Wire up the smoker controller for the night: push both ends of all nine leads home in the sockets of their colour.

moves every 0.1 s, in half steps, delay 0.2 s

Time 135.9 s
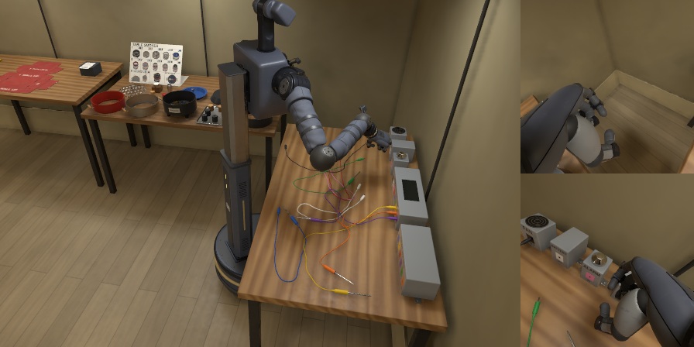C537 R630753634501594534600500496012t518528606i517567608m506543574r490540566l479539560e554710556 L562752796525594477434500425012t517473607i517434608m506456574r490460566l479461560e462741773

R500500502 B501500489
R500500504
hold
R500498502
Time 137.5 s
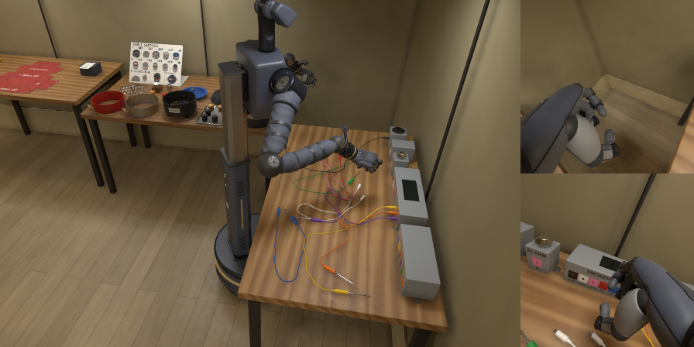C537 R614758601534590526592474471012t518528606i517567608m506543574r490540566l479539560e503719560 L571752791524594475428500431012t517473607i517434608m506456574r490460566l479461560e470741775

R436526395494540480500
R436526395495544486500
R438524397495548492500e468536609
R442524399498554498500e490538591
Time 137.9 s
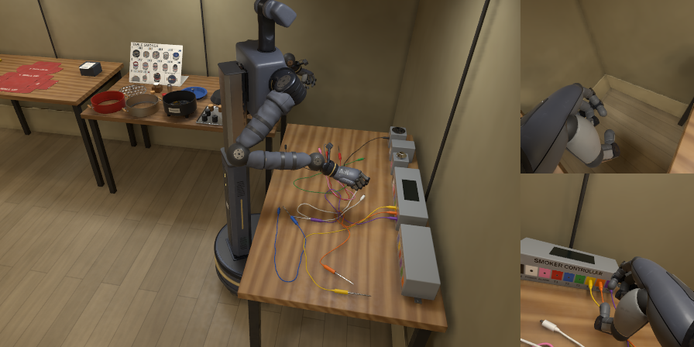C537 R600763577554583509575456450012t518528606i517567608m506543574r490540566l479539560e476723585 L571752791524594475428500431012t517473607i517434608m506456574r490460566l479461560e470741775

R445526401502558502500e504532562
R447524402507558505500e512522523
R451522406509558507500e520522502
R455520410513558507500e532530497
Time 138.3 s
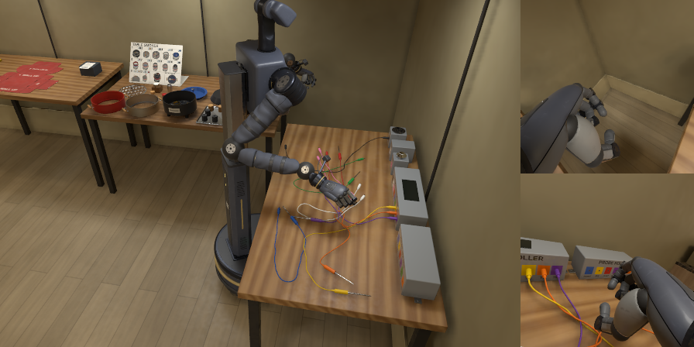C537 R586768554555582486549454426012t518528606i517567608m506543574r490540566l479539560e472730604 L571752791524594475428500430012t517473607i517434608m506456574r490460566l479461560e470741775

R458520416517558506500e544538494
R463520421519558506500e551540487
R465520423520558504500e558538481
R465522425522556502500e564534476
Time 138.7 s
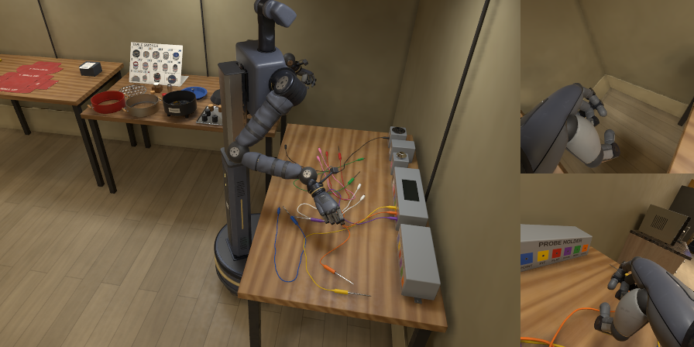C537 R574773534542587473514464408012t518528606i517567608m506543574r490540566l479539560e477736604 L571752791524594475428500431012t517473607i517434608m506456574r490460566l479461560e470741775

R467524427524556498500e566530472
R469526429524556496500e569526467
R470528433522554494500e569522467
R473528444519548492500e560516472
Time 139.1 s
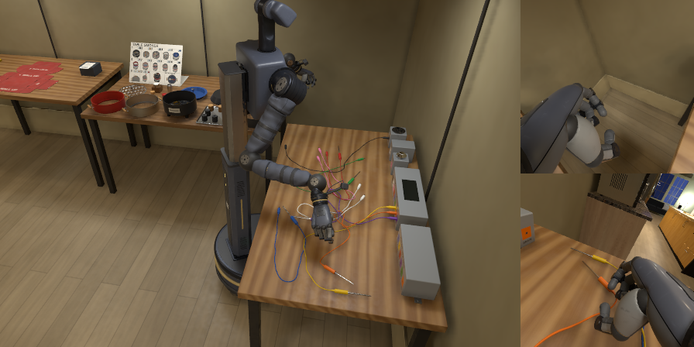C537 R565778517529592473474480406012t518528606i517567608m506543574r490540566l479539560e490743599 L571752791524594475428500431012t517473607i517434608m506456574r490460566l479461560e470741775

R478526456515540493500
R485526469509530493500
R490524481506520495500
R493514491504510498500
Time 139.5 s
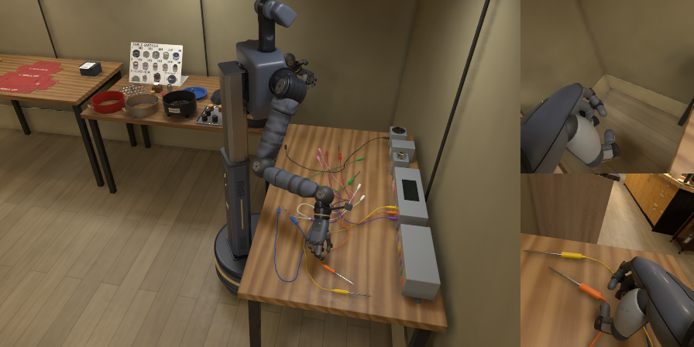C537 R558785504525594477441496420012t518528606i517567608m506543574r490540566l479539560e503747593 L571752791524594475428500431012t517473607i517434608m506456574r490460566l479461560e470741775

hold
hold
hold
hold
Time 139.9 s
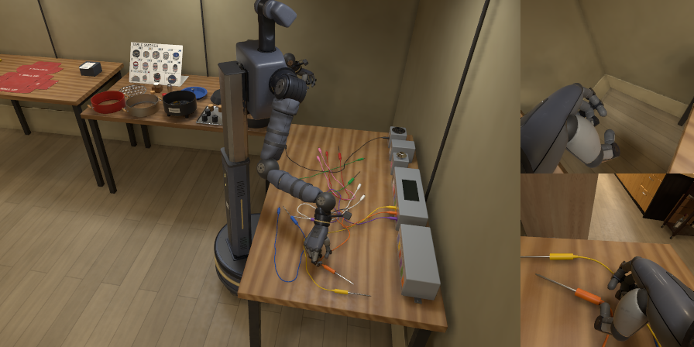C537 R557789502526594477433500425012t518528606i517567608m506543574r490540566l479539560e507747592 L571752791524594475428500431012t517473607i517434608m506456574r490460566l479461560e470741775

R511504491
R522510482
R524526480
R521538484
R511530491
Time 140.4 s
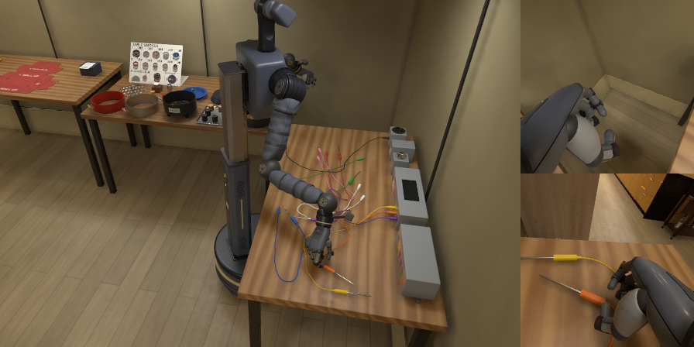C537 R559789500526594477433500425012t518528606i517567608m506543574r490540566l479539560e509747590 L571752791524594475428500431012t517473607i517434608m506456574r490460566l479461560e470741775

R502518496
R500508500498500500500
hold
hold
